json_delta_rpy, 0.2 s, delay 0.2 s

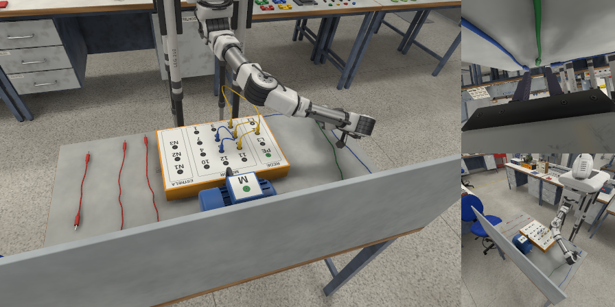R 572 368 38, -84 -3 -54, 5 -100 -2, 30. Base. Camera 1272 -268 746, -63 23 -74, 29 96 5

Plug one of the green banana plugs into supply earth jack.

{"arm": {"position": {"x": -3.2, "y": 0.4, "z": -6.7}, "grip": 0.22}}
